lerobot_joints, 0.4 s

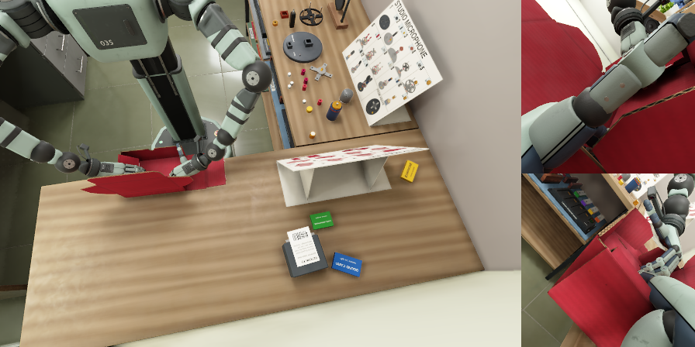R joints 89 40 29 100 -8 -12 -120, 383 -146 811, 2 10 -99, 9 99 10, 81, tips 13 -31 89, 18 110 90, 4 110 91, -10 111 88. L joints 65 39 58 87 -13 -16 -102, 427 44 818, -6 -48 -88, -46 79 -40, 37, tips 103 -3 28, 18 -52 105, 4 -53 105, -11 -52 102. Torso joints 825. Base. Camera 830 279 1754, -36 8 -93, 19 98 2
{"right_j1.pos": 89.1, "right_j2.pos": 40.4, "right_j3.pos": 29.2, "right_j4.pos": 100.0, "right_j5.pos": -8.4, "right_j6.pos": -12.0, "right_j7.pos": -119.5, "right_grip.pos": 100, "right_thumb_x.pos": 13.1, "right_thumb_y.pos": -30.9, "right_thumb_z.pos": 89.2, "right_index_x.pos": 18.0, "right_index_y.pos": 110.0, "right_index_z.pos": 89.6, "right_middle_x.pos": 3.7, "right_middle_y.pos": 110.5, "right_middle_z.pos": 90.8, "right_ring_x.pos": -10.5, "right_ring_y.pos": 111.2, "right_ring_z.pos": 87.5, "left_j1.pos": 65.2, "left_j2.pos": 38.8, "left_j3.pos": 57.9, "left_j4.pos": 87.1, "left_j5.pos": -12.8, "left_j6.pos": -15.8, "left_j7.pos": -101.7, "left_grip.pos": 46, "left_thumb_x.pos": 103.0, "left_thumb_y.pos": -2.9, "left_thumb_z.pos": 27.8, "left_index_x.pos": 17.9, "left_index_y.pos": -52.3, "left_index_z.pos": 105.3, "left_middle_x.pos": 3.6, "left_middle_y.pos": -52.6, "left_middle_z.pos": 105.3, "left_ring_x.pos": -10.8, "left_ring_y.pos": -52.5, "left_ring_z.pos": 102.3, "t1.pos": 825.4, "forward.pos": 0.0, "left.pos": 0.0, "turn_left.pos": 0.0}

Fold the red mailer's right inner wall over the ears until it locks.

{"right_j1.pos": 87.7, "right_j2.pos": 40.4, "right_j3.pos": 29.1, "right_j4.pos": 98.4, "right_j5.pos": -8.9, "right_j6.pos": -13.2, "right_j7.pos": -119.5, "right_grip.pos": 100, "right_thumb_x.pos": 12.7, "right_thumb_y.pos": -31.3, "right_thumb_z.pos": 89.2, "right_index_x.pos": 17.8, "right_index_y.pos": 109.4, "right_index_z.pos": 90.1, "right_middle_x.pos": 3.7, "right_middle_y.pos": 111.2, "right_middle_z.pos": 91.3, "right_ring_x.pos": -10.5, "right_ring_y.pos": 110.4, "right_ring_z.pos": 88.2, "left_j1.pos": 65.8, "left_j2.pos": 38.6, "left_j3.pos": 56.9, "left_j4.pos": 91.2, "left_j5.pos": -11.2, "left_j6.pos": -5.4, "left_j7.pos": -102.0, "left_grip.pos": 46, "left_thumb_x.pos": 102.8, "left_thumb_y.pos": -0.8, "left_thumb_z.pos": 26.6, "left_index_x.pos": 17.2, "left_index_y.pos": -51.9, "left_index_z.pos": 105.1, "left_middle_x.pos": 3.7, "left_middle_y.pos": -52.8, "left_middle_z.pos": 105.5, "left_ring_x.pos": -10.8, "left_ring_y.pos": -52.9, "left_ring_z.pos": 102.3, "t1.pos": 824.6, "forward.pos": 0.0, "left.pos": -0.1, "turn_left.pos": 0.0}
